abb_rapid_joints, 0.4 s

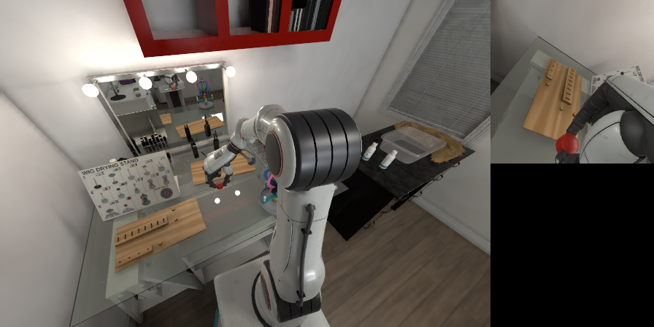R joints 8 9 114 21 77 -137, 511 76 279, 3 1 -100, 8 100 1, 14, tips 22 42 176, 22 90 178, 10 64 89, -15 60 80, -31 59 72. Torso joints 557. Base. Camera 19 128 872, 68 -25 -69, -34 -94 0
MoveAbsJ [7.7,9.2,114.4,21.1,76.5,-137.1], vmax, fine, tool0;
g_MoveTo 14.0;
Set_thumb [21.9,41.7,176.1];
Set_index [21.5,90.0,177.8];
Set_middle [9.5,64.0,89.2];
Set_ring [-14.5,60.5,79.7];
Set_little [-31.1,59.5,72.4];
Set_torso [557.4];
Set_base [0.0,0.0,0.0];

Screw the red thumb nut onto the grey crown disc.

MoveAbsJ [20.4,8.6,106.1,9.4,92.0,-142.5], vmax, fine, tool0;
g_MoveTo 0.1;
Set_thumb [22.7,56.1,172.3];
Set_index [23.5,76.9,174.1];
Set_middle [9.5,64.2,89.4];
Set_ring [-14.0,60.2,79.4];
Set_little [-30.4,59.1,72.8];
Set_base [0.0,-0.1,0.0];
